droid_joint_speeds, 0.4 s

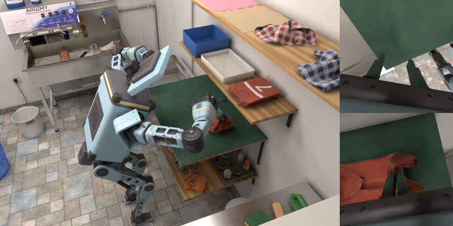R joints 136 50 -97 111 72 -73 -119, 592 -228 990, 55 3 -84, 7 -100 0, 5. L joints 146 82 -94 141 -72 100 -160, 317 332 982, 1 0 -100, -64 -77 -1, 50. Torso joints 363. Base. Camera -57 -1349 2092, 22 74 -64, 95 -32 -5

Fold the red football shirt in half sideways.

[0.01, -0.28, 0.04, 0.09, -0.26, -0.13, 0.44, 0.94, 0.00, 0.00, 0.00, 0.00, 0.00, 0.00, 0.00, 0.54, 0.000, 0.000, 0.000, 0.000]
